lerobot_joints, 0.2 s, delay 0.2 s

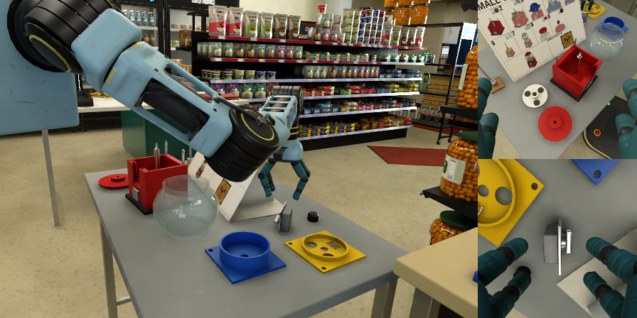R joints 42 36 -40 84 -131 100 92, 525 -273 109, 1 -4 -100, -42 90 -4, 51, tips 19 -34 131, 19 33 131, -19 33 131, -19 -34 131. L joints -12 52 55 125 -67 102 -124, 346 332 388, 38 -67 -63, -87 -49 0, 112, tips 19 66 131, 19 -66 131, -19 -66 131, -19 66 131. Torso joints 706. Base. Camera -136 -734 432, 70 65 -30, 69 -72 3
{"right_j1.pos": 42.2, "right_j2.pos": 36.3, "right_j3.pos": -40.0, "right_j4.pos": 83.7, "right_j5.pos": -131.3, "right_j6.pos": 100.0, "right_j7.pos": 91.6, "right_grip.pos": 45, "right_thumb_x.pos": 18.6, "right_thumb_y.pos": -33.5, "right_thumb_z.pos": 130.9, "right_index_x.pos": 18.6, "right_index_y.pos": 33.3, "right_index_z.pos": 131.1, "right_middle_x.pos": -18.6, "right_middle_y.pos": 33.3, "right_middle_z.pos": 131.1, "right_ring_x.pos": -18.6, "right_ring_y.pos": -34.0, "right_ring_z.pos": 131.0, "left_j1.pos": -12.5, "left_j2.pos": 52.0, "left_j3.pos": 54.9, "left_j4.pos": 125.2, "left_j5.pos": -66.5, "left_j6.pos": 101.9, "left_j7.pos": -124.2, "left_grip.pos": 100, "left_thumb_x.pos": 18.6, "left_thumb_y.pos": 66.1, "left_thumb_z.pos": 131.0, "left_index_x.pos": 18.6, "left_index_y.pos": -66.1, "left_index_z.pos": 131.0, "left_middle_x.pos": -18.6, "left_middle_y.pos": -66.1, "left_middle_z.pos": 131.0, "left_ring_x.pos": -18.6, "left_ring_y.pos": 66.1, "left_ring_z.pos": 131.0, "t1.pos": 705.7, "forward.pos": 0.0, "left.pos": 0.0, "turn_left.pos": 0.0}

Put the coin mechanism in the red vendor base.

{"right_j1.pos": 41.4, "right_j2.pos": 36.3, "right_j3.pos": -39.5, "right_j4.pos": 83.9, "right_j5.pos": -131.3, "right_j6.pos": 99.2, "right_j7.pos": 92.9, "right_grip.pos": 46, "right_thumb_x.pos": 18.6, "right_thumb_y.pos": -33.7, "right_thumb_z.pos": 131.0, "right_index_x.pos": 18.6, "right_index_y.pos": 33.7, "right_index_z.pos": 131.2, "right_middle_x.pos": -18.6, "right_middle_y.pos": 33.7, "right_middle_z.pos": 131.2, "right_ring_x.pos": -18.6, "right_ring_y.pos": -33.6, "right_ring_z.pos": 131.2, "left_j1.pos": -12.5, "left_j2.pos": 52.0, "left_j3.pos": 55.0, "left_j4.pos": 125.3, "left_j5.pos": -66.5, "left_j6.pos": 101.9, "left_j7.pos": -124.0, "left_grip.pos": 100, "left_thumb_x.pos": 18.6, "left_thumb_y.pos": 66.1, "left_thumb_z.pos": 131.0, "left_index_x.pos": 18.6, "left_index_y.pos": -66.2, "left_index_z.pos": 131.0, "left_middle_x.pos": -18.6, "left_middle_y.pos": -66.2, "left_middle_z.pos": 131.0, "left_ring_x.pos": -18.6, "left_ring_y.pos": 66.2, "left_ring_z.pos": 131.0, "t1.pos": 705.7, "forward.pos": 0.2, "left.pos": -0.1, "turn_left.pos": 0.0}
